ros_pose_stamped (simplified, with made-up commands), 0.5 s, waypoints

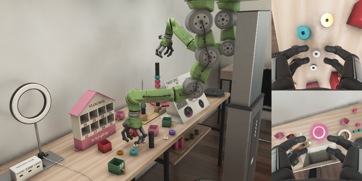R 558 -239 392, 33 -7 -94, -23 -97 0, 52, tips 18 -34 133, 18 34 133, -18 33 133, -18 -34 133. L 333 417 34, -1 10 -99, 100 5 0, 38, tips 18 26 131, 18 -27 130, -18 -27 131, -18 27 131. Base. Camera -413 1283 674, 61 -74 -29, -78 -63 -4
right_pose: {position: {x: 0.5577, y: -0.2390, z: 0.3918}, orientation: {x: 0.979, y: -0.112, z: 0.171, w: 0.018}}
right_gripper: {position: 0.0519}
right_thumb: {thumb_x: 0.0184, thumb_y: -0.0343, thumb_z: 0.1334}
right_index: {index_x: 0.0184, index_y: 0.0336, index_z: 0.1333}
right_middle: {middle_x: -0.0184, middle_y: 0.0333, middle_z: 0.1329}
right_ring: {ring_x: -0.0184, ring_y: -0.0338, ring_z: 0.1334}
left_pose: {position: {x: 0.3333, y: 0.4173, z: 0.0340}, orientation: {x: -0.687, y: -0.725, z: -0.034, w: 0.040}}
left_gripper: {position: 0.0379}
left_thumb: {thumb_x: 0.0184, thumb_y: 0.0265, thumb_z: 0.1308}
left_index: {index_x: 0.0184, index_y: -0.0274, index_z: 0.1304}
left_middle: {middle_x: -0.0184, middle_y: -0.0267, middle_z: 0.1306}
left_ring: {ring_x: -0.0184, ring_y: 0.0270, ring_z: 0.1307}
base: {forward: 0.0000, left: 0.0000, turn_left: 0.000}

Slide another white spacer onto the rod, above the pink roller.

right_pose: {position: {x: 0.5578, y: -0.2389, z: 0.3918}, orientation: {x: 0.979, y: -0.112, z: 0.171, w: 0.019}}
right_index: {index_x: 0.0184, index_y: 0.0339, index_z: 0.1334}
right_middle: {middle_x: -0.0184, middle_y: 0.0336, middle_z: 0.1330}
right_ring: {ring_x: -0.0184, ring_y: -0.0335, ring_z: 0.1328}
left_pose: {position: {x: 0.3332, y: 0.4173, z: -0.0001}, orientation: {x: -0.687, y: -0.725, z: -0.037, w: 0.036}}
left_gripper: {position: 0.0300}
left_thumb: {thumb_x: 0.0184, thumb_y: 0.0250, thumb_z: 0.1294}
left_index: {index_x: 0.0184, index_y: -0.0221, index_z: 0.1286}
left_middle: {middle_x: -0.0184, middle_y: -0.0217, middle_z: 0.1288}
left_ring: {ring_x: -0.0184, ring_y: 0.0217, ring_z: 0.1289}
